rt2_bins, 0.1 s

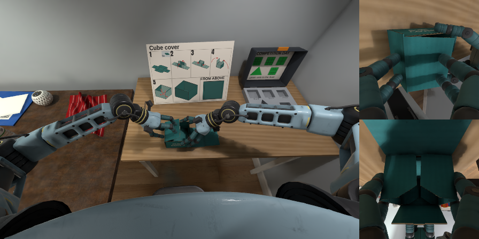R 385 -52 55, 3 68 -74, -100 4 0, 98, tips 18 -57 134, 19 56 134, -19 56 134, -19 -57 134. L 387 29 87, -1 -60 -80, -2 -80 60, 55, tips 19 36 131, 19 -35 131, -19 -35 131, -19 35 131. Base. Head -4 58. Camera 120 -5 597, 53 -4 -85, -7 -100 0

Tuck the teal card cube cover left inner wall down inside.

0 128 128 128 128 128 128 68 128 131 128 128 126 128 128 126 128 128 130 128 128 127 126 126 128 128 149 128 128 128 128 130 127 128 130 127 128 127 127 128 128 128 128 128
